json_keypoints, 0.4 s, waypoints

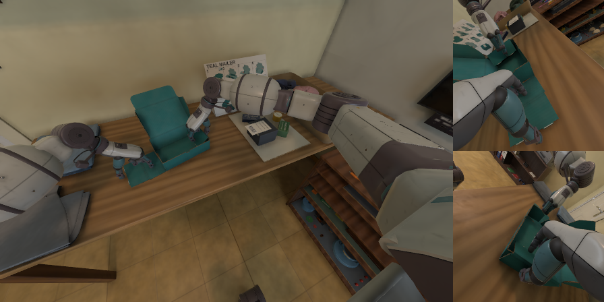R 786 -145 59, 18 -3 -98, -18 98 -7, 29, tips 22 24 153, 22 93 154, 9 54 87. L 723 171 30, -3 13 -99, -17 98 14, 68, tips 21 3 153, 21 -117 155, 8 -54 93. Base. Camera 216 -33 591, 60 -27 -76, -42 -91 0
{"right": {"points": [763.5, -141.1, 177.1, 790.1, -169.4, 61.0, 781.1, -121.2, 57.6], "thumb": [21.9, 24.3, 153.3], "index": [21.5, 93.3, 154.3], "middle": [8.6, 54.5, 87.3]}, "left": {"points": [726.2, 154.6, 149.3, 715.7, 213.8, 36.4, 730.5, 127.8, 24.4], "thumb": [21.4, 2.6, 153.4], "index": [21.1, -117.2, 155.1], "middle": [8.4, -54.5, 92.8]}, "base": [0.0, 0.0, 0.000]}

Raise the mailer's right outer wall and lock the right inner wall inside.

{"right": {"points": [761.0, -109.9, 166.1, 789.7, -159.7, 59.5, 785.4, -129.5, 49.1], "thumb": [22.1, 30.7, 152.7], "index": [22.8, 86.0, 154.3], "middle": [8.6, 54.5, 87.8]}, "left": {"points": [726.1, 150.5, 137.4, 714.4, 215.2, 27.4, 728.7, 127.7, 11.3], "thumb": [21.8, 2.3, 153.0], "index": [23.4, -120.7, 155.0], "middle": [8.1, -54.2, 93.4]}}
